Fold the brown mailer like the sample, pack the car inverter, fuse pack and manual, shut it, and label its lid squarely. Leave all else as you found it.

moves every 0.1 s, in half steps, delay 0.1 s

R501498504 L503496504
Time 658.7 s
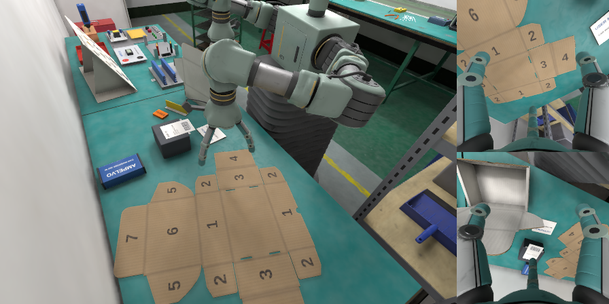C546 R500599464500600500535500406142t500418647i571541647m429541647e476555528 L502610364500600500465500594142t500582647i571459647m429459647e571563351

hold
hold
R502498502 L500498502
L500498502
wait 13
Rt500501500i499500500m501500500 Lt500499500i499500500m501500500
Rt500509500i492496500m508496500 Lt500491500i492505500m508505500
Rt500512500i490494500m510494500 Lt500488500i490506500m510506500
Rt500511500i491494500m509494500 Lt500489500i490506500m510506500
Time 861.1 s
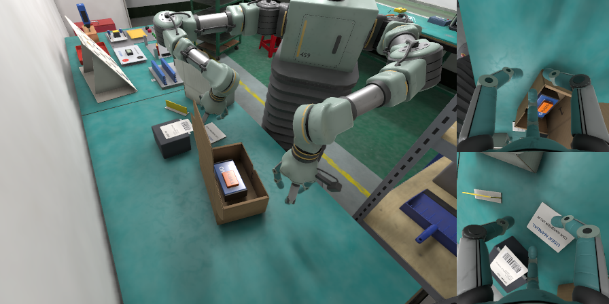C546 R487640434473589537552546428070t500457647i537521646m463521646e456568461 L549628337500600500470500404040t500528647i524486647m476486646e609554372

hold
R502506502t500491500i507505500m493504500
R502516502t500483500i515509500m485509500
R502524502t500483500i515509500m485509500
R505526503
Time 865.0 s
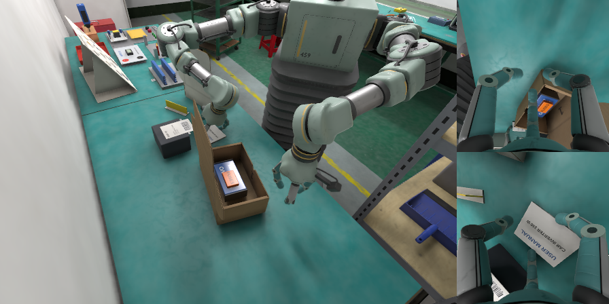C546 R488654434473589536552545428080t500457646i544523646m455523647e457577460 L548628337500600500470500404040t500528647i524486647m476486646e609554372

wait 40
R501492504
R501488504
R503482504
R503480504t500506499i489496499m511496499
R502470502t500499500i497500500m504500500
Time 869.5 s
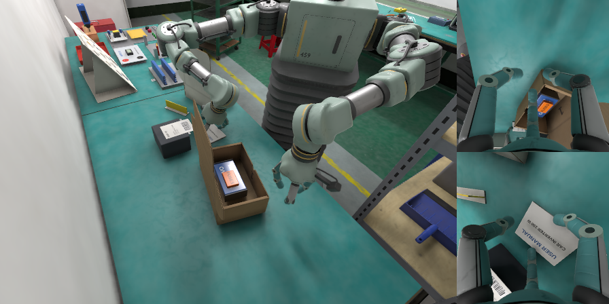C546 R488652434474589537552545428075t500457646i541522647m458522647e457576460 L548628338500600500470500404040t500528647i524486647m476486646e609554372

R502464502i496501500m505501500
R502470500t500496501
Ri495501500m506500500
R502492502i494500499
Rm507499499
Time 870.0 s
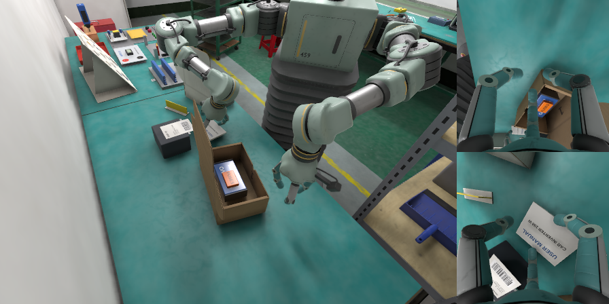C546 R488648434473589537552545428077t500456647i542523647m458523647e457573460 L548628338500600500470500404040t500528647i524486647m476486646e609554372

Ri493499499m508499499
hold
R502488502i492498500m509498499
R502474502i491498500
R502446502i490498499m510498498e500464498
R504416501
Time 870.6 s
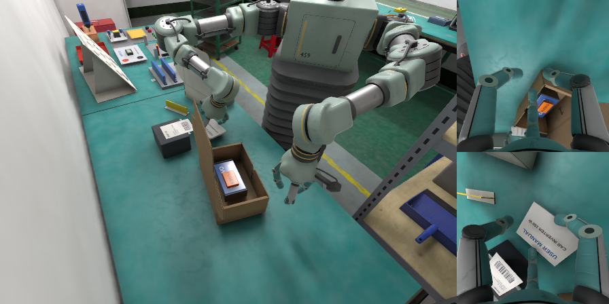C546 R488645434473589537552545428077t500456647i542524647m459523647e456571461 L548628337500600500470500404040t500528647i524486647m476486646e609554372

R507394495500502500500i489497498m511498498
R515386483500504500500
R529402462500506500500i488497498m512498498
R547432436500510500500i487497498m512497498
R559462415500512500500m513497498
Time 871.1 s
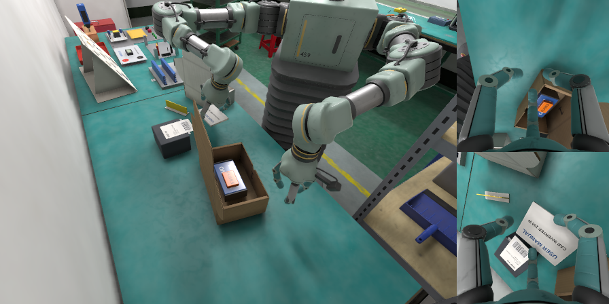C546 R491625429475589537550545426077t500456647i542523647m459523647e458559457 L548628338500600500470500404040t500528647i524486647m476486646e609554372

R567482403500514500500i486497498
R566492400500516500500i485497498m514497498
R563496396500516500500i485497497
R557498395500516500500i484497497m515497498
R550498390500514500500m516497498
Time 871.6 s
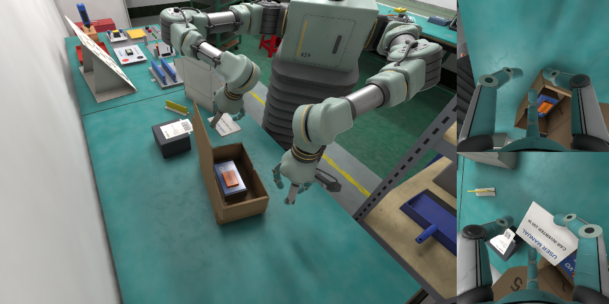C546 R504623409479589541542546421077t500456647i541522647m458523647e470560436 L548628337500600500470500404040t500528647i524486647m476486646e609554372

R541498388500514500500i483497497
R535498385498516500500m517497497
R526500385498516500500i482497497m518497497
R516504383498516500500
R502512385498514500500m519496497
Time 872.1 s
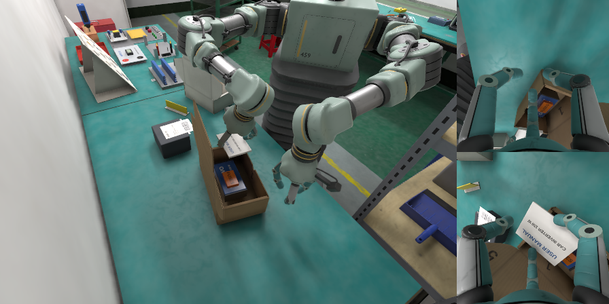C546 R511624385484589543533546418077t500456647i541522647m458523647e485559420 L548628337500600500470500404040t500528647i524486647m476486646e609554372

R489522390498514500500i481497496m520496496
R483540412498512502500i480497496
R485562444m521496496
R491570473i479497496
R495566493498500500500m522496496
